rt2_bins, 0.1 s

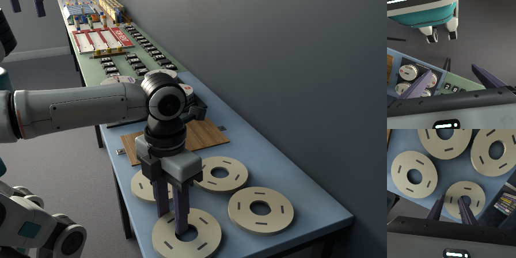R 101 -661 9, 1 0 -100, -21 -98 0, 45. L 328 89 285, 0 0 -100, 0 100 0, 128. Base. Camera -248 -979 483, 69 52 -51, 59 -81 -2

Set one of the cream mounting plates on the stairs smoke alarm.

0 129 130 132 128 128 130 175 128 128 128 128 128 128 0 128 128 128
